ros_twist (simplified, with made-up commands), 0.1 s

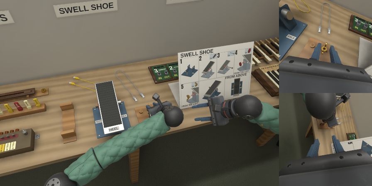R 706 -174 166, 52 54 -67, 80 -3 60, 43. L 872 -34 56, 78 13 -61, 16 -99 0, 29. Base. Camera 317 224 881, 61 -21 -77, -31 -95 2

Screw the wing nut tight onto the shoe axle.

right_twist: {linear: {x: 0.000, y: 0.000, z: 0.000}, angular: {x: 0.00, y: 0.00, z: 0.00}}
right_gripper: {position: 0.043}
left_twist: {linear: {x: 0.033, y: 0.003, z: -0.079}, angular: {x: -0.03, y: 0.04, z: 0.00}}
left_gripper: {position: 0.029}
cmd_vel: {linear: {x: 0.000, y: 0.000}, angular: {z: 0.00}}
